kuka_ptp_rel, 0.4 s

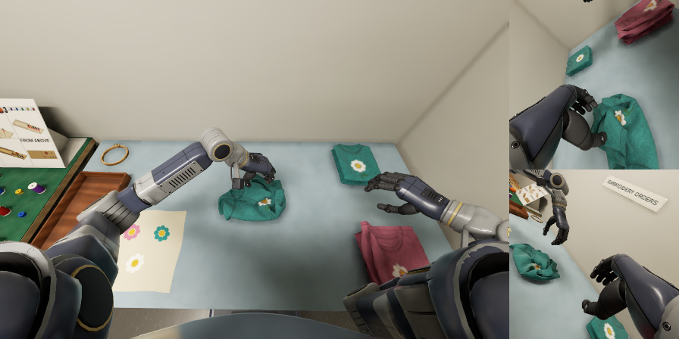R joints 82 14 -16 109 81 -113 -63, 340 -338 262, 39 33 -86, 67 55 50, 44, tips 15 17 124, 21 76 125, 4 76 125, -13 76 122, -28 78 109. L joints 30 50 -77 96 60 -70 -18, 437 -13 181, 0 4 -100, -29 96 3, 50, tips 15 -14 125, 21 -80 126, 4 -79 125, -13 -80 122, -28 -82 110. Torso joints 683. Base. Head 0 55. Camera 105 -1 734, 57 0 -82, 0 -100 0

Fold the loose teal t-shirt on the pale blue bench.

L: PTP_REL {A1 17.83, A2 -6.16, A3 -3.14, A4 9.29, A5 -1.76, A6 -1.45, A7 -2.16}
